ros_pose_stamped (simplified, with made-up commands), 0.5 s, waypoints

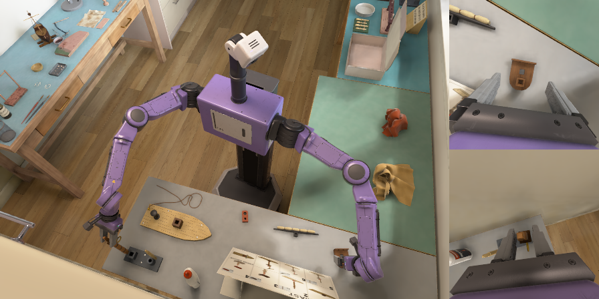R 771 -216 239, 57 3 -82, 6 -100 0, 35. L 339 657 67, -30 -17 -94, -48 88 0, 94. Base. Camera 768 409 1380, -43 -31 -85, -49 87 -7
right_pose: {position: {x: 0.7707, y: -0.2160, z: 0.2386}, orientation: {x: -0.954, y: -0.027, z: -0.299, w: 0.006}}
right_gripper: {position: 0.0348}
left_pose: {position: {x: 0.3388, y: 0.6570, z: 0.0675}, orientation: {x: 0.244, y: -0.954, z: 0.045, w: 0.168}}
left_gripper: {position: 0.0940}
base: {forward: 0.0000, left: 0.0000, turn_left: 0.000}

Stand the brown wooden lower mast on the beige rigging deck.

right_pose: {position: {x: 0.7710, y: -0.2155, z: 0.2410}, orientation: {x: -0.954, y: -0.027, z: -0.299, w: 0.006}}
right_gripper: {position: 0.0000}
left_pose: {position: {x: 0.3389, y: 0.6568, z: 0.0676}, orientation: {x: 0.244, y: -0.954, z: 0.045, w: 0.168}}
